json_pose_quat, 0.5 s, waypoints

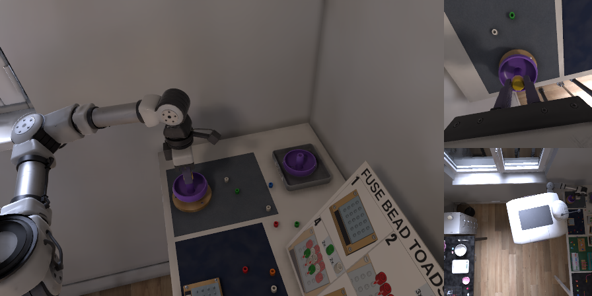R 603 207 90, 0 0 -100, -22 -97 0, 25. Base. Camera 501 -424 764, 23 69 -68, 92 -38 -8
{"arm": {"position": [0.603, 0.207, 0.090], "rotation": [0.000, -0.994, 0.112, 0.001], "gripper": 0.025}, "base": [0.000, 0.000, 0.000]}

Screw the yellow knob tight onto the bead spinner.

{"arm": {"position": [0.603, 0.207, 0.089], "rotation": [0.000, -0.996, 0.090, 0.001], "gripper": 0.040}}
